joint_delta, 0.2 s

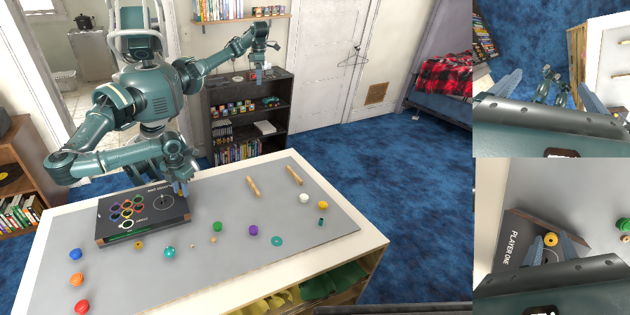R joints 75 64 -78 121 -96 92 -36, 383 -262 939, 0 1 -100, 100 2 0, 34. L joints 128 69 -97 106 112 -114 71, 370 347 1172, 0 0 -100, 50 -86 0, 110. Torso joints 398. Base. Camera 923 -722 1573, -44 68 -58, 85 53 -2

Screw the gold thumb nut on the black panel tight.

R500498500497503503209500 B500500500
